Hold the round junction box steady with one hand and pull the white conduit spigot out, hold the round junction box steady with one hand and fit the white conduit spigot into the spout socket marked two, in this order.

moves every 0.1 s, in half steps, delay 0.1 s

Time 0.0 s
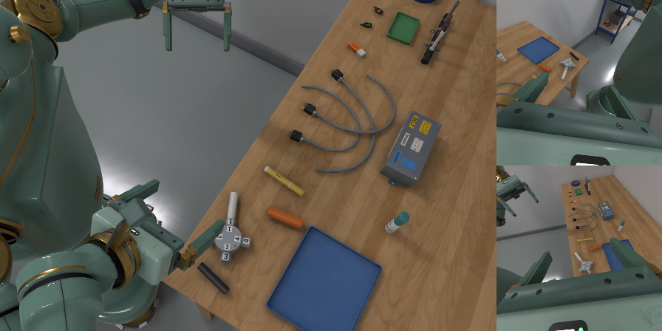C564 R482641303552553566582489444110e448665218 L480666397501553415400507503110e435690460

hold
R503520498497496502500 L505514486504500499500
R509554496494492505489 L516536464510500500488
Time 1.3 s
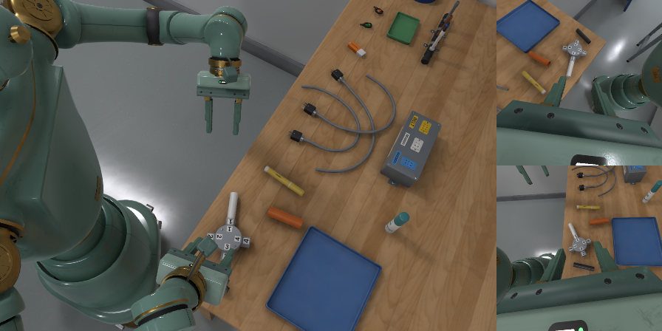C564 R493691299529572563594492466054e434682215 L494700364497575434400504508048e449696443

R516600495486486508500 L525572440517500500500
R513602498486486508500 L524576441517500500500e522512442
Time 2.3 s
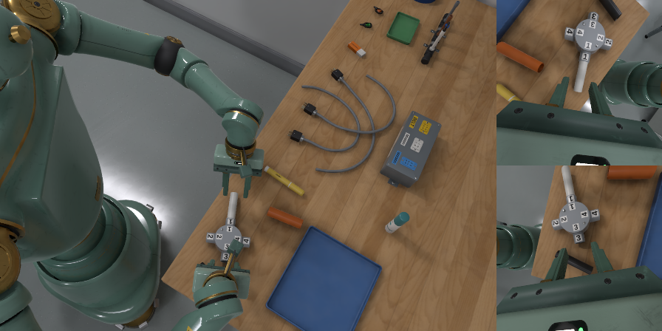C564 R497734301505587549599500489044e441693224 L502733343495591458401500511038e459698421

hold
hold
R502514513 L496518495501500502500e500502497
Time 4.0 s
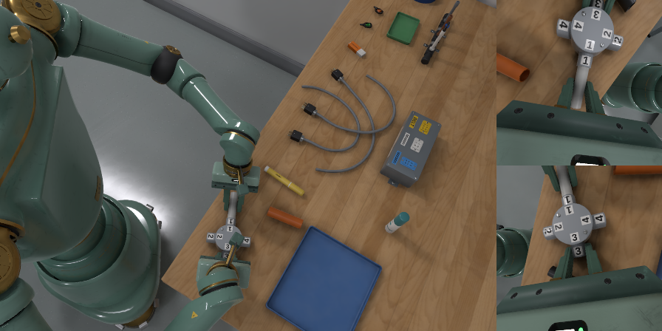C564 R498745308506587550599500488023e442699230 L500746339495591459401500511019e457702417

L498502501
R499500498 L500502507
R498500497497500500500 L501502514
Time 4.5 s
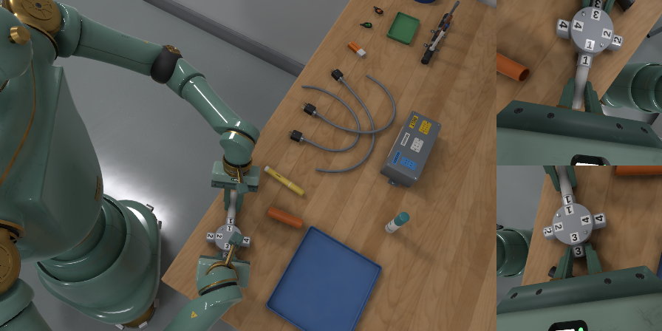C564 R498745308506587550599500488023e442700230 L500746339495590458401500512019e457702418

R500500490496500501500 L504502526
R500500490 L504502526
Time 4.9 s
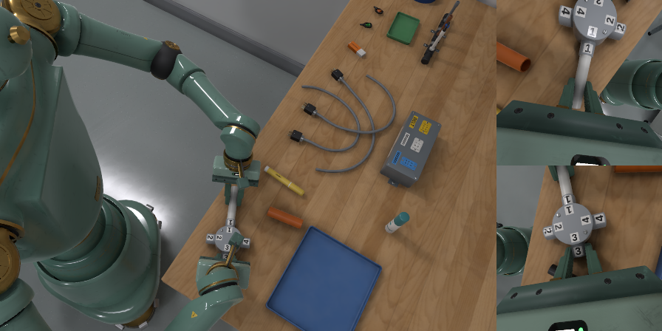C564 R498744307506587548599500489023e442699230 L501746343495591459401499512019e457701420

R501500504503500500500 L502500523
R499500506 L501500522500500500500
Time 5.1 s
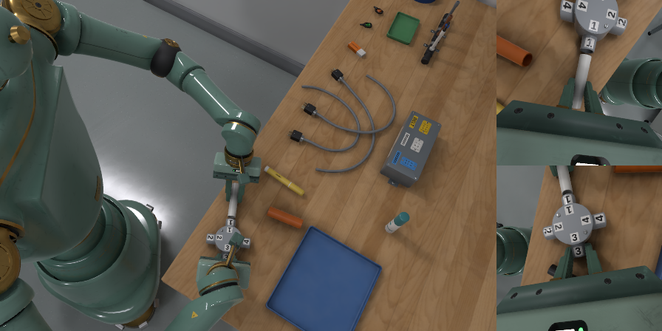C564 R498745307506587549599500489023e442699230 L501746345495591459401500512019e456701422

R500500503502500499500 L502500516
hold
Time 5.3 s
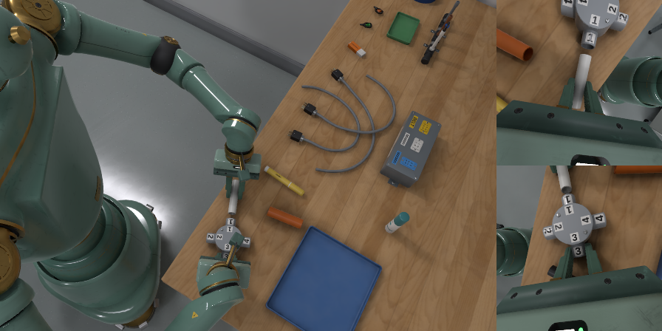C564 R498745308506587550599500489023e442699230 L501746348495591458401500512019e455701424

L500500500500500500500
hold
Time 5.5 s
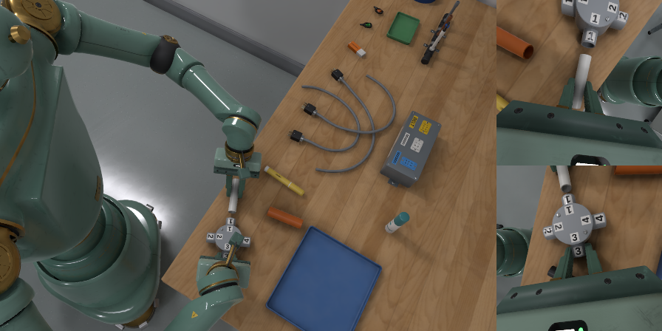C564 R498745308506587550599500489023e442699230 L501746348495591458401499512019e455701425

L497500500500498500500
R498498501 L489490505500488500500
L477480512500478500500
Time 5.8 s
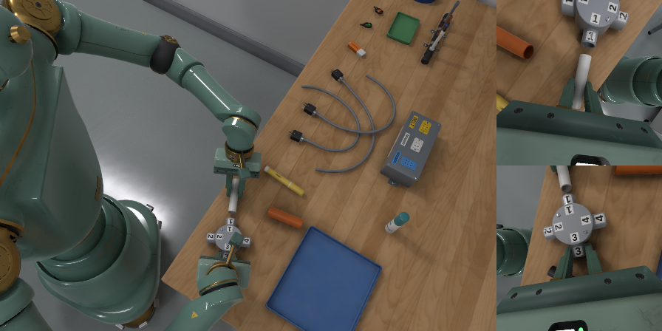C564 R498745308506587550599500489023e442699230 L501746348495591458401500511019e455701425

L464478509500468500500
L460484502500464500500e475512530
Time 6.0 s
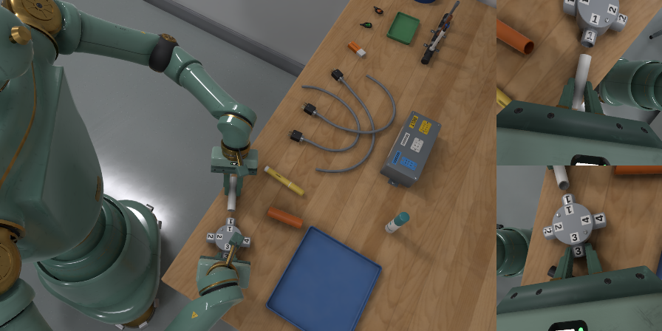C564 R498745308506587550599500489023e442699230 L499744349498591458400500503019e453702427

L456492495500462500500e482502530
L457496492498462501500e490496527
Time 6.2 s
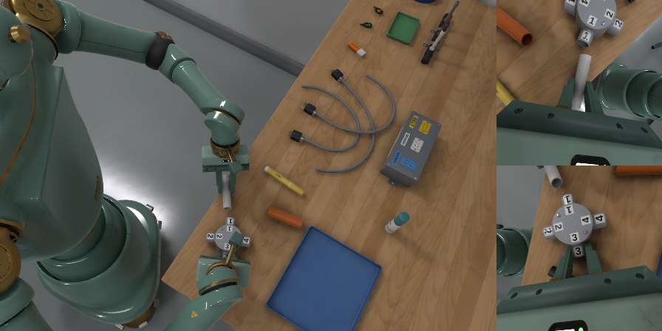C564 R498745308506587550599500489023e442699230 L495743349504591458401500490020e451703430

L457500489498460501500e494494519
L458500486500460500500e501492512
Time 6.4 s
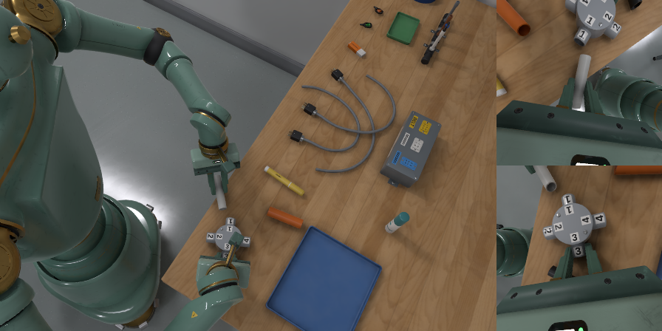C564 R498745308506587550599500489023e442699230 L490742348510591459403500476019e449703433

L460498482500462500500e507488502
L461500481498462501500e514486495
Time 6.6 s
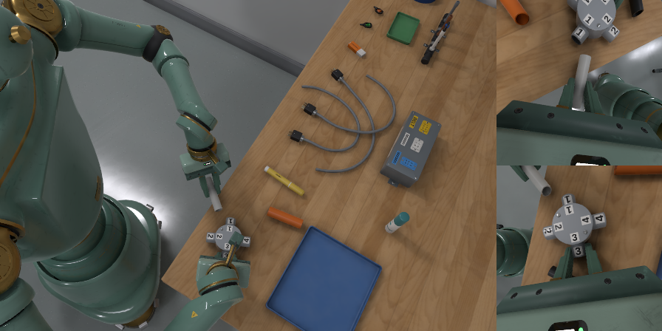C564 R498745308506587550599500489023e442699230 L486742347516591461408500462019e449702435

L461498477498462501500e535464490
R500500500 L462498471500462503500e565428480
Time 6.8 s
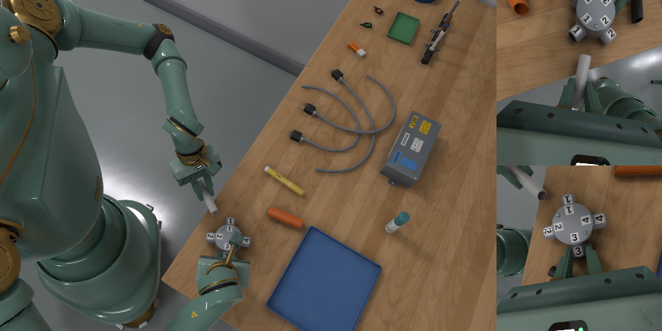C564 R498745308506587550599500489023e442699230 L482742345521591463414500450019e450701434

L466498470500462503500e582396460
L466500470500460503500e583386437
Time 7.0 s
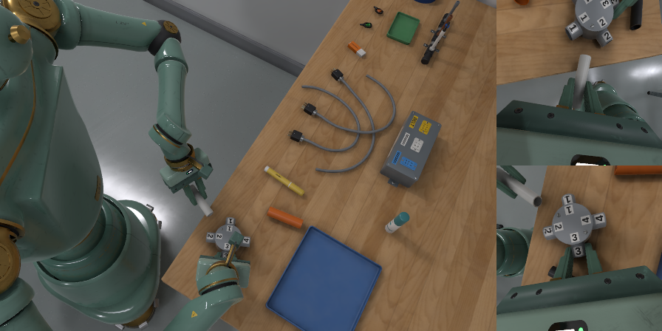C564 R498745308506587550599500489023e442699230 L478742342526590466421500438019e457694433

L467500472501460502500e570396417
L470500470501460502500e551416404
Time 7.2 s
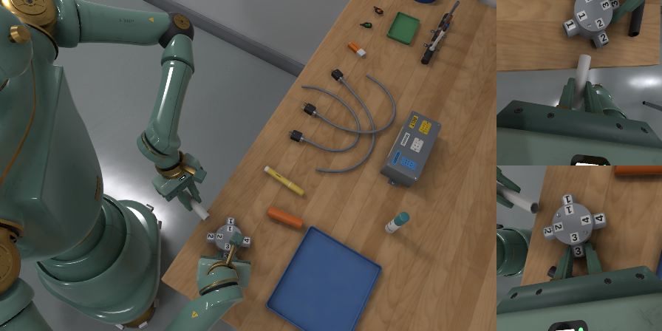C564 R498745308506587550599500489023e442699231 L475742339530590470431499428019e465683427

L474500467501460502500e531444403
L476498463500460503500e518466405
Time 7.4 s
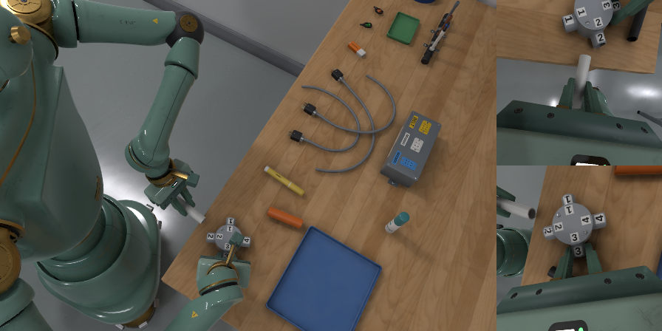C564 R498745308506587550599500489023e442699231 L472742335535591477445500417019e473671412

L477500462498460501500e509476407
L482502461500460500500e502476407
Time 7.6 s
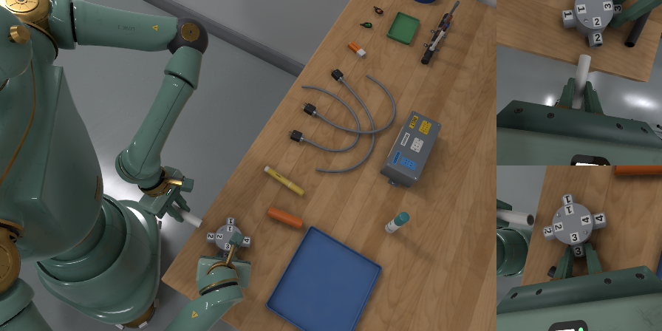C564 R498745308506587550599500489023e442699231 L470742332537591480455500411019e474670407

L488506459500462500500e495482412
L492510461501466502500e491492423
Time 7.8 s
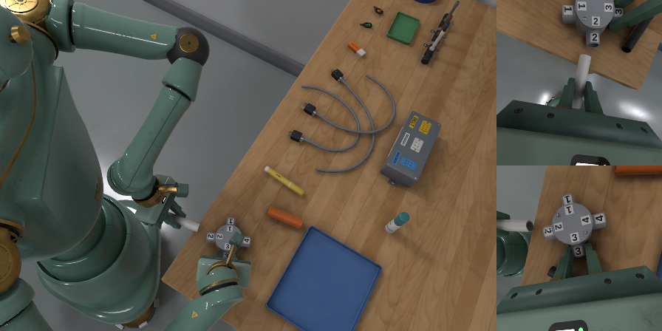C564 R498745308506587550599500489023e442699230 L468743328540591486468499405019e474667398

L500512470500472500500e490502445
L505510479500482500500
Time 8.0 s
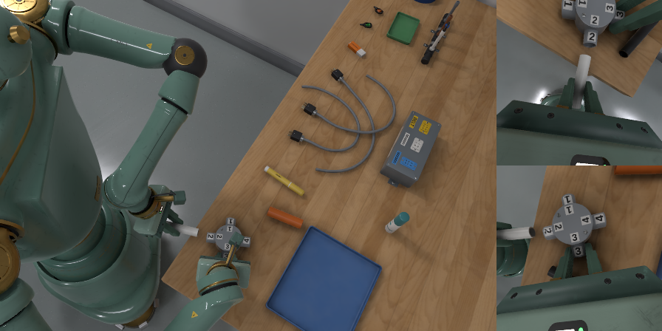C564 R498745308506587550599500489023e442699230 L467744324541591492481500402019e473666389

L503506490
L498500497498498501500
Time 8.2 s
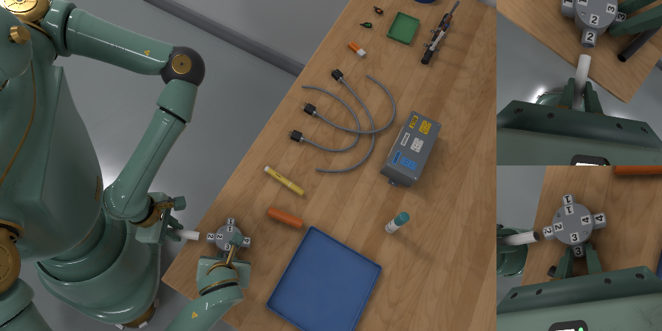C564 R498745308506587550599500489023e442699231 L468745321542591495488500401019e472667385

hold
L500500500
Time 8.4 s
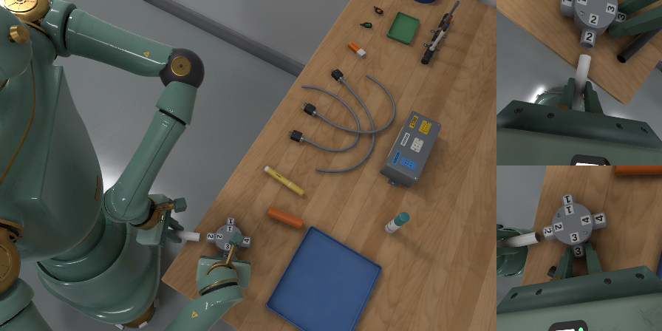C564 R498745308506587550599500489023e442699231 L468745321542591495489500401019e472667385

L503500500500500497500
L513502501500498493500
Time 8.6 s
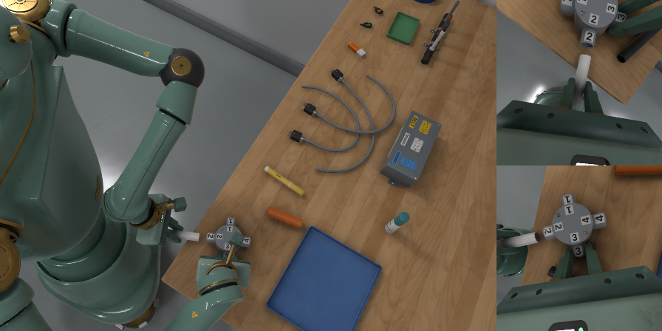C564 R498745308506587550599500489023e442699230 L468745321542591495489499401019e472667385

L522502499498498487500
L522502499
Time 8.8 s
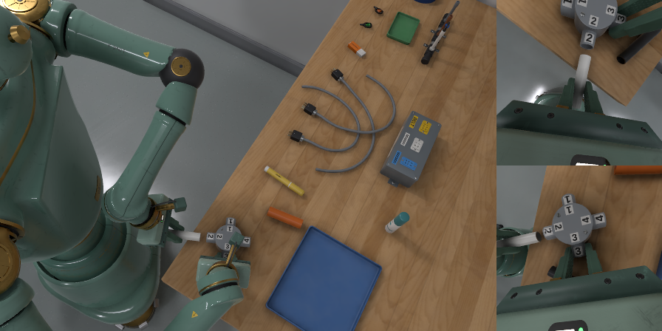C564 R498745308506587550599500489023e442699230 L469746321543590495490500401019e472667385

L513500501499500496500
L507498500
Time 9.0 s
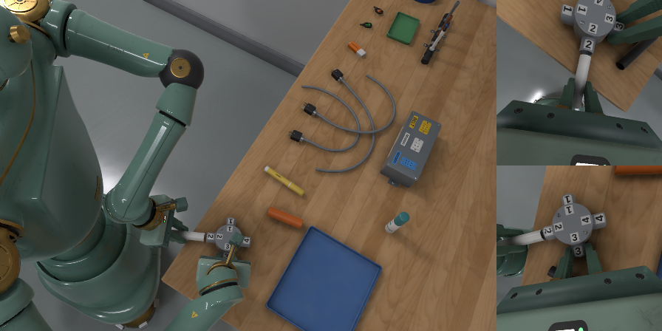C564 R498745308506587550599500489023e442699231 L472746321547588495490499401019e472667384

L507498500
L510500497
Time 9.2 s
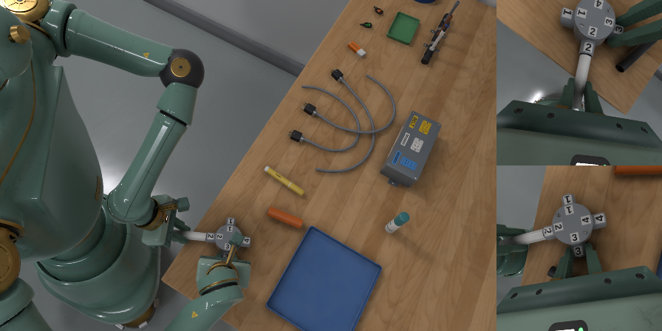C564 R498745308506587550599500489023e442699231 L473746321547588495490499400019e472667385

L512500499
L507498500
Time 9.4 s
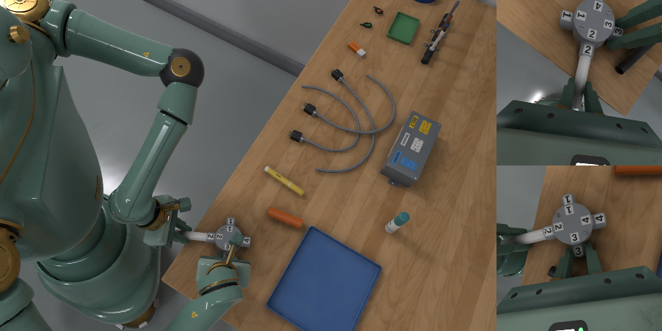C564 R498745308506587550599500489023e442699231 L474746321547588495490499400019e472667385

hold
hold
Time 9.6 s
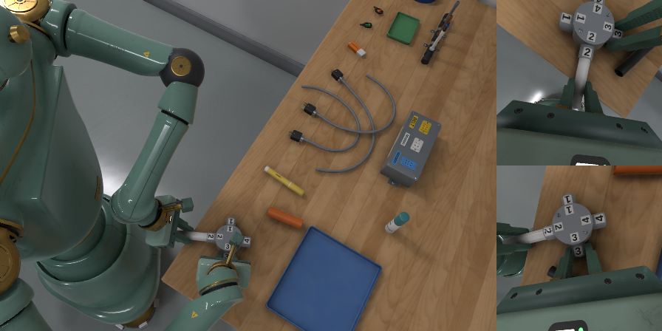C564 R498745308506587550599500488023e442699230 L475746321547588495490499401019e472667385

L500500500
L502500499
L506500498500500497500
R496498501501498502500 L512500499499500496500
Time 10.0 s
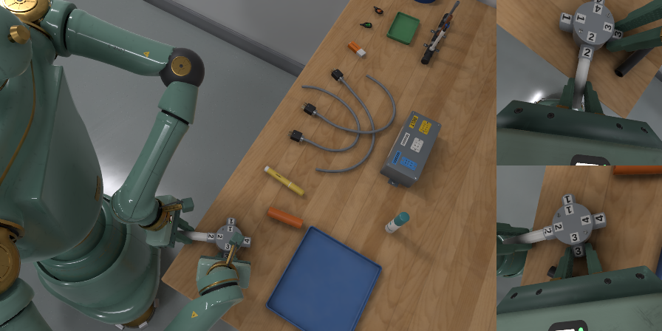C564 R498745308506587550599500488023e442699231 L475746321547588495490499400019e472667385

R496498501501496502500 L516500498
R494500502 L518500497499500498500
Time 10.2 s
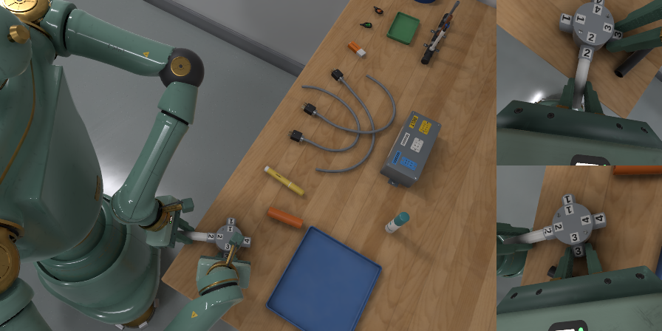C564 R498744308506587550599500488023e442699230 L475746321548588495490499401019e472667385

R494500502500492503500 L518500497
R490500503501490504500 L519500499
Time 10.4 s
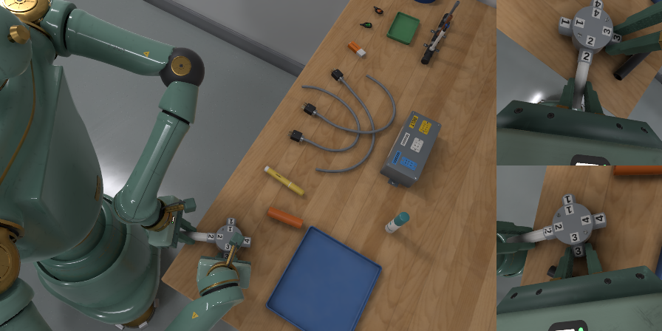C564 R498744307506586550599500489023e442699230 L477746320548587494490499401019e472667386

R488500504502490506500 L522500499
R484500505502490506500 L524498500
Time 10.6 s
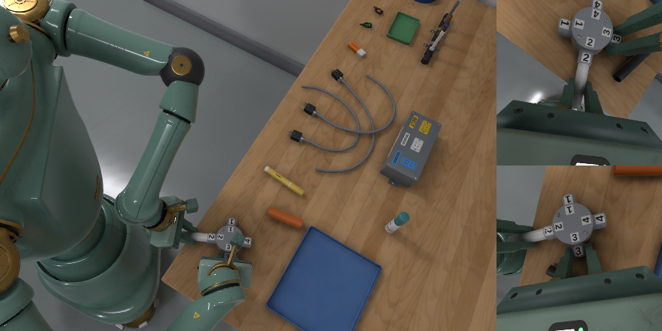C564 R499744307505587550600500490023e443699231 L477746320548588494490499401019e472667386

L526500498
R484500505501490504500 L522500499
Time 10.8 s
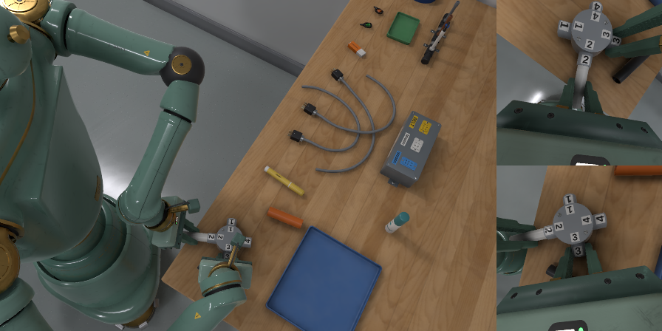C564 R498744307504587550600500491024e443699231 L478746320547588494490499401019e472667386

R482500506 L520500500
hold
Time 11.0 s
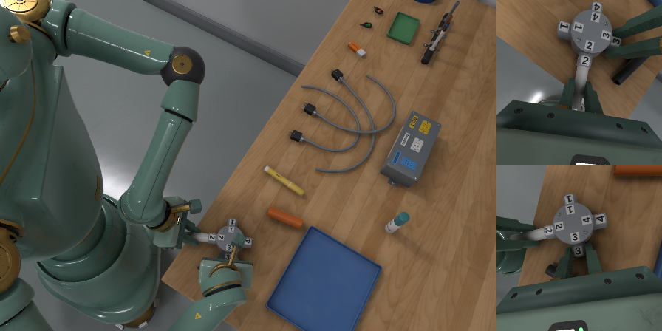C564 R499744307505587550600500491024e443698231 L479746320547588494489499401019e473667386

R485502506501496504500 L508500501
R488500507501502502500 L498500504500496497500
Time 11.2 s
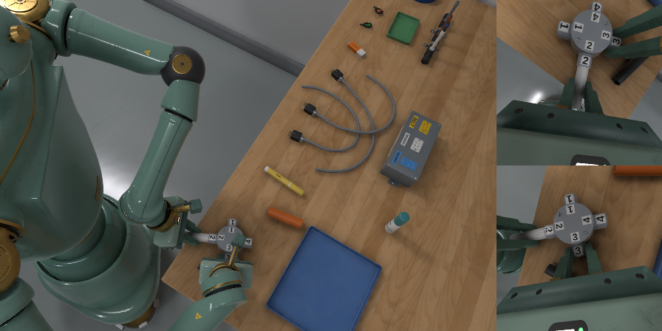C564 R499744307504587550600500491024e443698231 L479746320547588494489499401019e473667387

R492500506501506502500 L490500503500498500500
R497500502500506500500 L487500502
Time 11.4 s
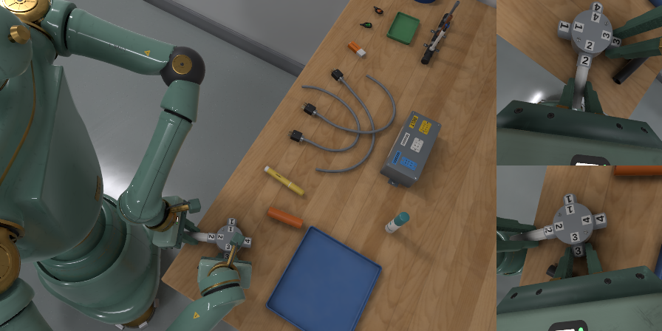C564 R498744307505587550599500490024e443699230 L478746320547588494490499401019e472667386

L488500501
hold
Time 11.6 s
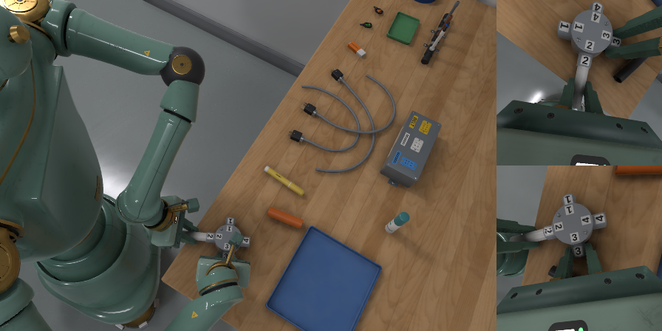C564 R498745308505587550599500489023e442699230 L477746320547588494490499400019e472667386

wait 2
L499500498500500500500
L502500499500500500510
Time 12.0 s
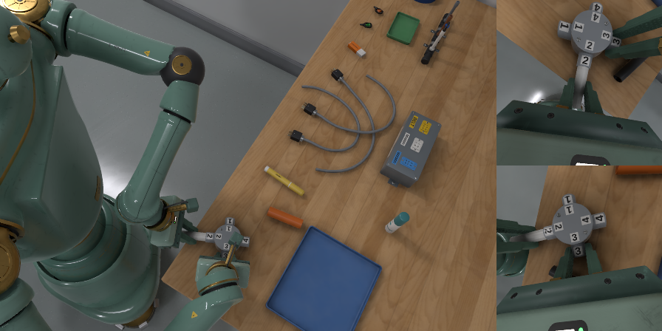C564 R497745308505587550599500489023e442699230 L477746320547588494490499400019e472667386

L503500500
R501500502500500500512 L500494500
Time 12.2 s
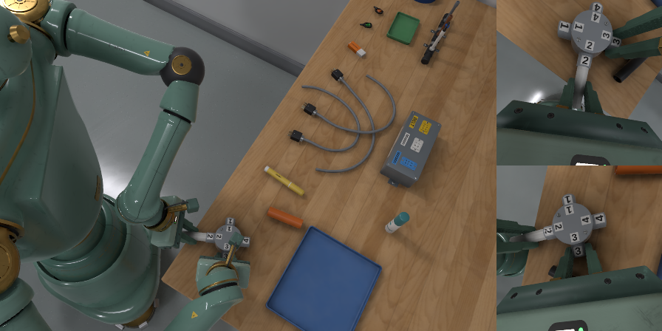C564 R498745308506587550599500489023e442699230 L477746320547588494490499400027e472667386

R498500501 L487472502
R499494498 L474444504500500500523
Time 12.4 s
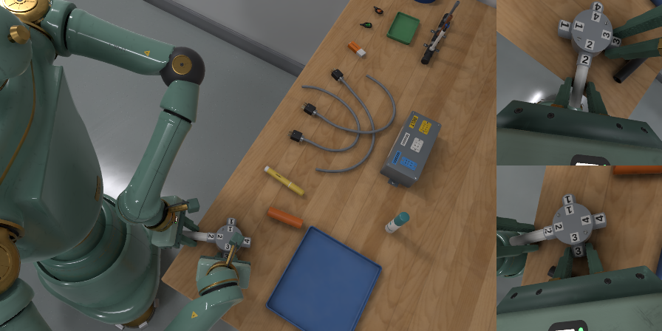C564 R498745308506587550599500488036e442699230 L478746320547588494490499400029e472667386

R497472485 L468416504
R496444474500500500519e494478475 L468400504502500499518
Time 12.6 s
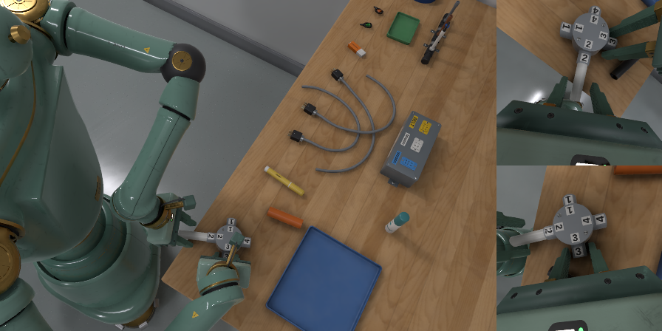C564 R498744308505587550599500489035e442699230 L475740321547588494490499400052e473663386

R495416466 L474404504
R494402468500500500515 L481424504
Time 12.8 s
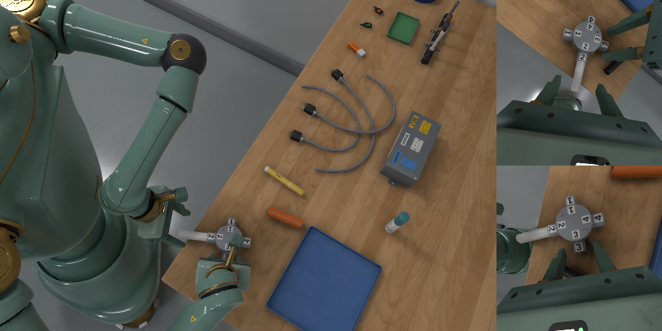C564 R498739305506587550599500488054e442696228 L472730321548588494490499400070e474656386

R497404475 L491454501
R495422484
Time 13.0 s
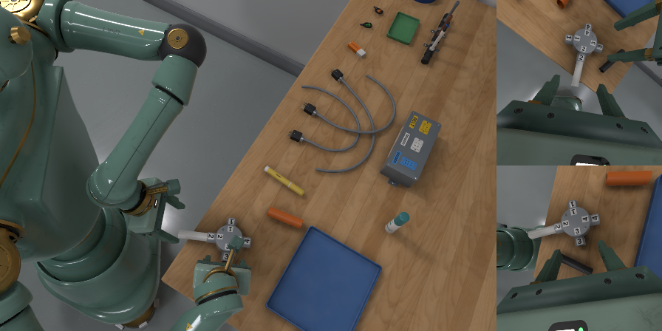C564 R497729301506587550599500488069e442692224 L470721321548588495490499400070e474651386

R499456491 L500498500
R500484497
